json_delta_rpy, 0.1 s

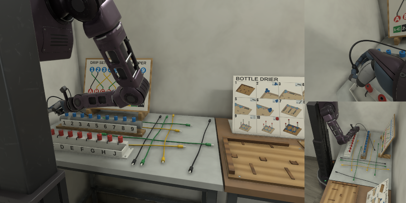R 277 214 148, -47 80 -38, 87 50 -4, 2, tips 16 29 90, 15 48 91, 5 38 52, -8 36 47, -18 35 43. Base. Camera -416 -448 420, 93 24 -27, 24 -97 -1

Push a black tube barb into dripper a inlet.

{"arm": {"position": {"x": -1.4, "y": 10.3, "z": -11.2}, "rotation": {"roll": -1.1, "pitch": -1.3, "yaw": 0.7}, "grip": 0.00}}
